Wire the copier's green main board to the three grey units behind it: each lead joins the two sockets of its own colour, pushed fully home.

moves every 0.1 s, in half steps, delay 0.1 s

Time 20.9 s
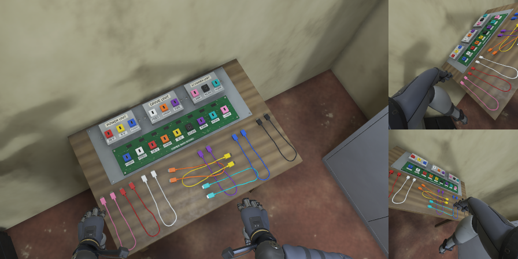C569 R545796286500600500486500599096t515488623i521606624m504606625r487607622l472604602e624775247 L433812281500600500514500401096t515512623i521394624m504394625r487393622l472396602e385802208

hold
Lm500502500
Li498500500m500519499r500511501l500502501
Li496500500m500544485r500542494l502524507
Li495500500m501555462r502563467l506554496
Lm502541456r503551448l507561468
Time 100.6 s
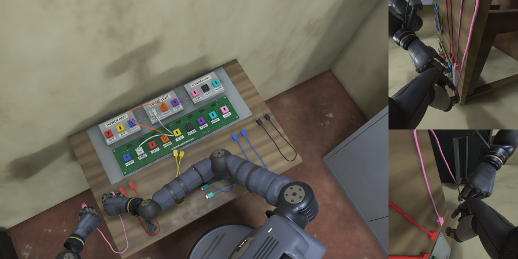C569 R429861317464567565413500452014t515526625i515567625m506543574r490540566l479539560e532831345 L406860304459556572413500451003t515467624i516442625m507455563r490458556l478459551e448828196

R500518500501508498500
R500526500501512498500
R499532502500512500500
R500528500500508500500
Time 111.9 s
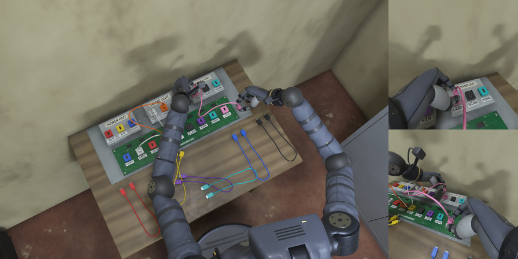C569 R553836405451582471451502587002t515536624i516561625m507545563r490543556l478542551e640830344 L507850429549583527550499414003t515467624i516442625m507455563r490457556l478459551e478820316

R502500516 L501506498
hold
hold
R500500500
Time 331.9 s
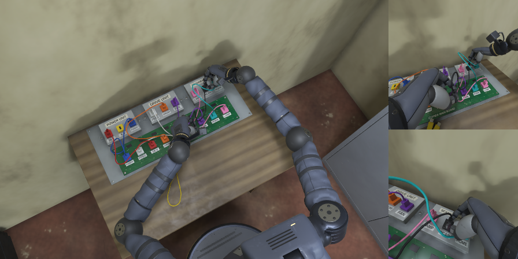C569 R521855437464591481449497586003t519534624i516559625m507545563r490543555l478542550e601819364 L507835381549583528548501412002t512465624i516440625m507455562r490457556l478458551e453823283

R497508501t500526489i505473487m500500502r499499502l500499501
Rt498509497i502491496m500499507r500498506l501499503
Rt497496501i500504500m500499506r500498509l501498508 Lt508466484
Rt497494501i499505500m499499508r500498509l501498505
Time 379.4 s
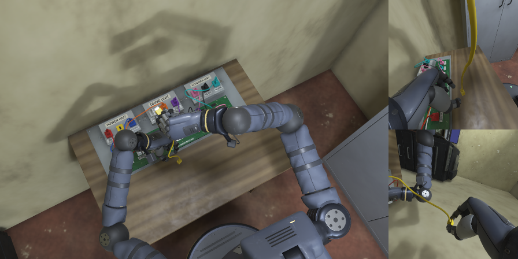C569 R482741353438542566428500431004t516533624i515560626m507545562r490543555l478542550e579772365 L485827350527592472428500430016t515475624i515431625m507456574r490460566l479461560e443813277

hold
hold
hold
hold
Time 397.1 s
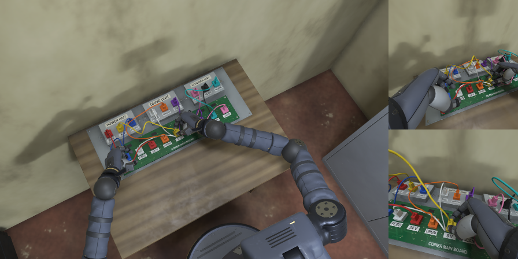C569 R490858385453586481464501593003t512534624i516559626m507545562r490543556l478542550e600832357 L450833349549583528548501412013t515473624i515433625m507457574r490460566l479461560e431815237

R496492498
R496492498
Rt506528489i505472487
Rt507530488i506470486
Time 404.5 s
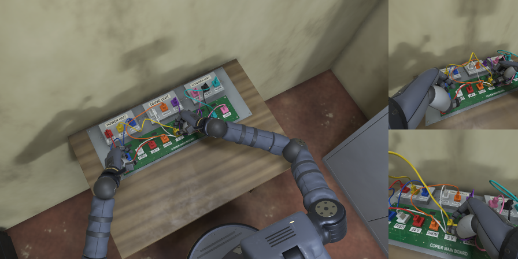C569 R489856386449584479463501593004t513532625i516559627m507544564r489543557l478541552e601832357 L450833350549583527548501412013t515473624i515433625m507457574r490460566l479461560e431815237

hold
hold
hold
R500502500500498500500
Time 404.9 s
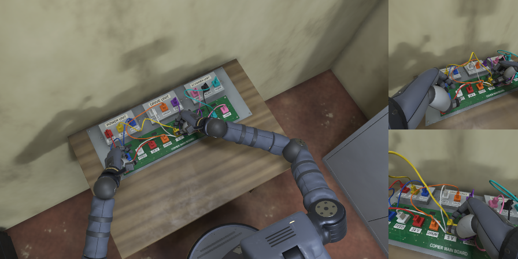C569 R489856386449584479463501593004t514532626i516559627m507544564r489543557l479541552e601832357 L450833350549583527548501412013t515473624i515433625m507457574r490460566l479461560e431815237

R500506500501496498500
R500508500
R500508500501498498500
R502508501
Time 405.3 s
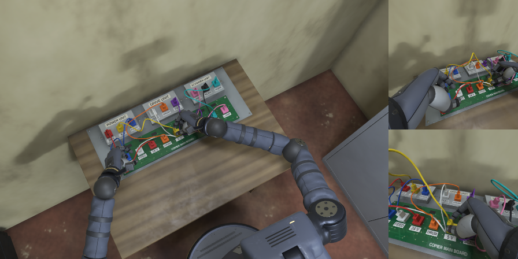C569 R489857386451584479461501592004t514532626i516559627m507544564r489543557l479541551e601832357 L450833350549583528548501412013t515473624i515433625m507457574r490460566l479461560e431815237

R502506501500498500500
R502508501
R502510501t502516495i502484495r500500499
Rt502517495i502483494m500501499l500501500
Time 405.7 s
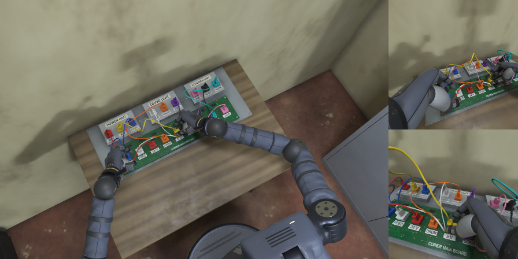C569 R490858386451585478460500592004t514532626i516559627m507544564r489543557l479541551e601832357 L450833349549583528548501412013t515473624i515433625m507457574r490460566l479461560e431815237

Rt502519494i503481493
Rt503520493i504479492r500501499
Rt503522493i504478492
Rt503523492i504477491
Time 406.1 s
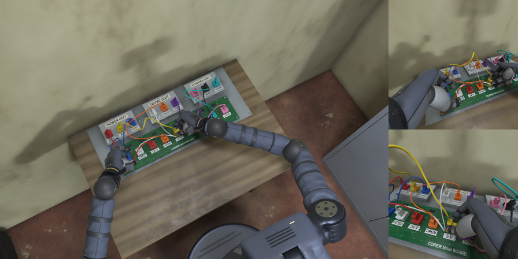C569 R490858386451585478460500592004t514533625i517558627m507545563r490543556l478542551e601832357 L450833349549583528548501412013t515473624i515433625m507457574r490460566l479461560e431815237

hold
hold
hold
hold
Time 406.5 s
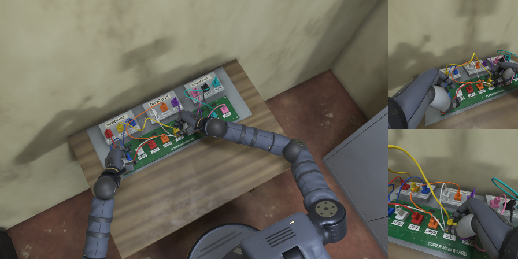C569 R490858386451585479460500592004t514533625i515558627m507545563r490543556l478542551e601832357 L450833349549583528548501412013t515473624i515433625m507457574r490460566l479461560e431815237

hold
R502506501501500494500
R502506501504500486500
R502506501508500482500
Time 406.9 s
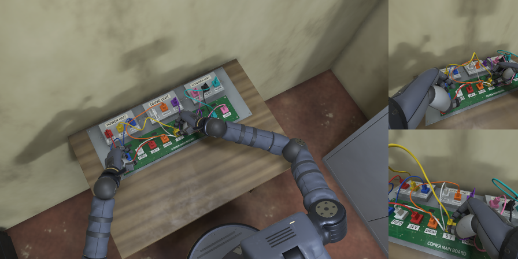C569 R490858386454586479460501592004t514533625i516558627m507545563r490543556l478542551e601832357 L450833349549583528548501412013t515473624i515433625m507457574r490460566l479461560e431815237

R504506502510500478500
R505508502508500477500
R505508502506500481500
R504508502503500488500
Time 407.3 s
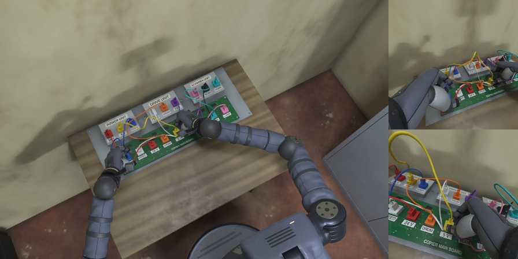C569 R491859387467593485460501592004t515533625i516559627m507545563r490543556l478542551e596828359 L450833349549583528548501412013t515473624i515433625m507457574r490460566l479461560e431815237

hold
R499504497501500498500
hold
R498504499
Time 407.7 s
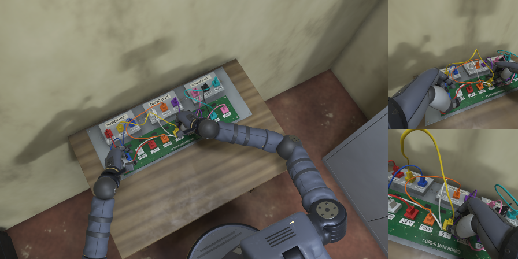C569 R491859386470594486460501592004t515533625i516559627m507545563r490543556l478542551e595828359 L450833349549583528548501412013t515473624i515433625m507457574r490460566l479461560e431815237

hold
hold
hold
hold
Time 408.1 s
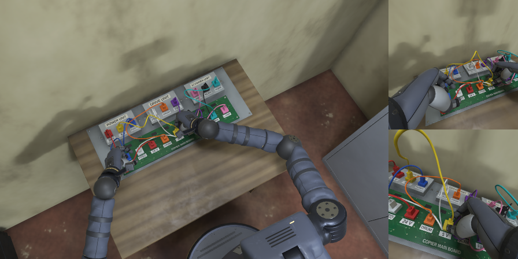C569 R491859386470594486460501592004t515533625i516559627m507545563r490543556l478542551e594828359 L450833349549583528548501412013t515473624i515433625m507457574r490460566l479461560e431815237

hold
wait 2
R503508497499500502500t504532487i506468485
R503514497500498504500t505540481i508461478
R504518495500498504500t505540480i508460477
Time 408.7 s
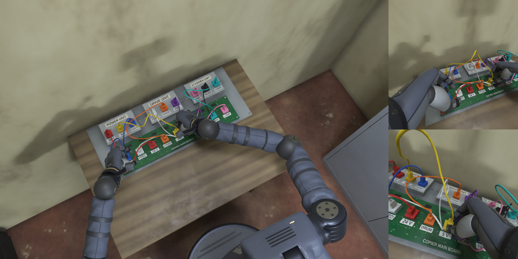C569 R491859386469594486460500592004t515533625i516558627m507545563r490543556l478542551e595828359 L450833349549583528548501412013t515473624i515433625m507457574r490460566l479461560e431815237

R504522495501498503500
R503524497
R503528497
hold
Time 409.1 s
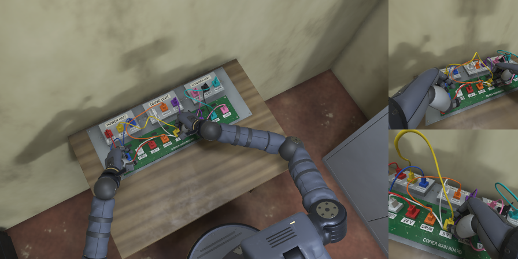C569 R491860386466593487458497591003t515534625i516559627m507545563r490543556l478542551e597829358 L450833349549583528548501412013t515473624i515433625m507457574r490460566l479461560e431815237

hold
hold
hold
hold
R500512500t504534484i507463481r500499501 L503500499t500509500i500492500
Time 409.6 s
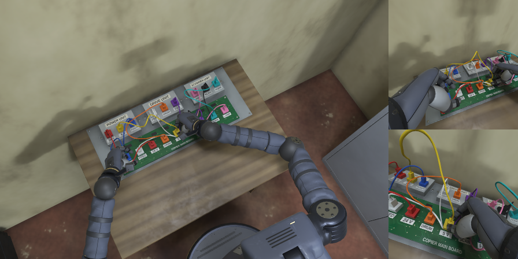C569 R491861386466593487459497591003t515535625i516560627m507545563r490543556l478542551e597830358 L450833349549583528548501412013t515473624i515433625m507457574r490460566l479461560e431815237

R497506501t502515494i503483493m499500502r500500503l500499501 L506498496t500510500i500490500
Rt501491499i500508498m499499506r500496506l501498505 L509494491i500492500
R500506500t500483499i499518498m500499506r500498505l501498508 L514490484
R503500499t500482500i498520499m500499505r500499503l501498508 L518488480
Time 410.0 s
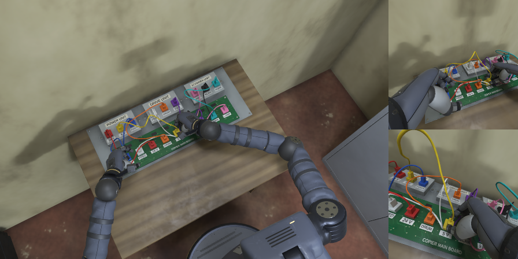C569 R491861386467593487459498591007t515531624i517562625m506545567r490541560l479540553e597829358 L452832348549583528548501412027t515483624i515424625m507457575r490460566l479461560e431815236

R507490503t500487500i499513500m500500502r500500502l500499506 L519488478
R514478508499500502500t500496500i500503500m500499505r500500502l500500504 L519486478
R520464513498498504500i500499500r500500502l500500503e522480514 L521486478
R527446512496498505500t500501500r500500502 L523488477
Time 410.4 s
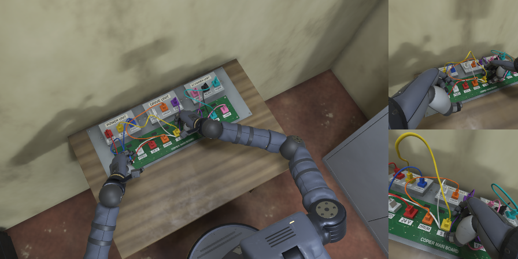C569 R493858387467593486459499591030t515516624i515578625m506543573r490540564l479539561e598829359 L456829343549583528548501412028t515483624i515423625m507457575r490460566l479461560e430813232

R531434509496498505500r500500502l500500499 L521488477
R529424500498498505500 L520486476
R529422489497498507500 L520486476
R539438471495496506500 L521488477
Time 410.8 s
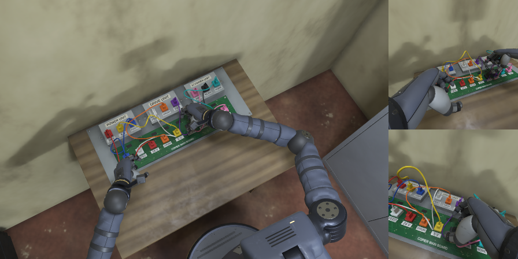C569 R499842388463591484457499590029t515516624i515577625m506543574r490540566l479539560e604823362 L461826338549583528548501412028t515483624i515423625m507457575r490460566l479461560e430811228

R551458455495496506500 L521488477
R564478441495498506500e569502493 L521486477
R571492433495498506500e580504487 L521486477
R575494435495496506500 L521488477
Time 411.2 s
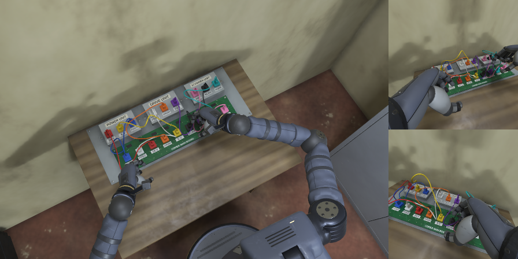C569 R511834377458589480456499590029t515516624i515577625m506543574r490540566l479539560e616822362 L465823332549583528548501412028t515483624i515423625m507457575r490460566l479461560e429808224

R576490442495496506500 L521488478
R578478458495496506500 L519486478
R580468472496496505500 L520486476
R582458482498496505500 L521488477
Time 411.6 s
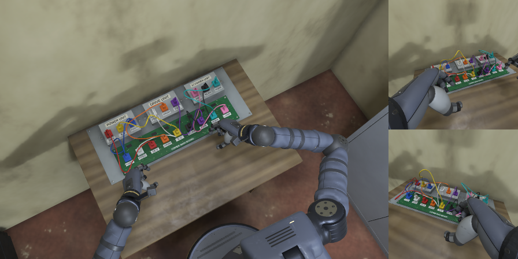C569 R528830366454586477454500589029t515516624i515577625m506543574r490540566l479539560e635821358 L470821327549583528548501412028t515483624i515423625m507457575r490460566l479461560e429806221

R580456487495498506500 L521488478
R575458490496498505500 L518488480
R565462492498498504500 L515490481
R546472494 L511492485498500499500
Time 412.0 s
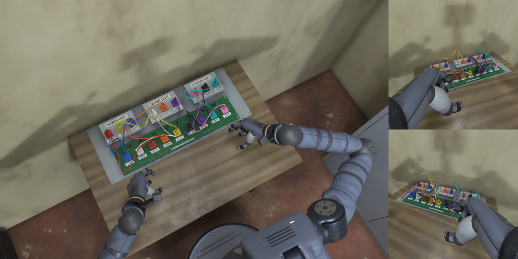C569 R546821363451584474452499588029t515516624i515577625m506543574r490540566l479539560e655811351 L474818323549583528548501412028t515483624i515423625m507457575r490460566l479461560e429803218

R528482497497498501500 L508494492
R513492499 L503498499
hold
hold
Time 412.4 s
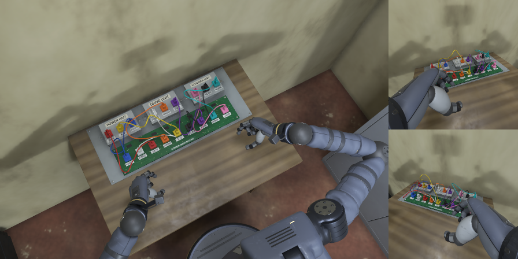C569 R551817363451583473451500587029t515516624i515577625m506543574r490540566l479539560e663805346 L475817321549583527548500412028t515483624i515423625m507457575r490460566l479461560e429802217

hold
hold
hold
hold
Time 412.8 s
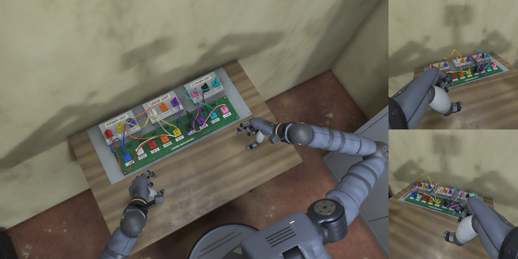C569 R551817363451583473451500587029t515516624i515577625m506543574r490540566l479539560e663805346 L475817321549583527548500412028t515483624i515423625m507457575r490460566l479461560e429803217

hold
hold
hold
hold
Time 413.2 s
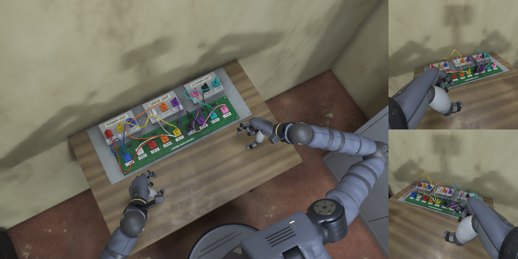C569 R551817363451583473451500587029t515516624i515577625m506543574r490540566l479539560e663805346 L475817321549583527548500412028t515483624i515423625m507457575r490460566l479461560e429803217

done
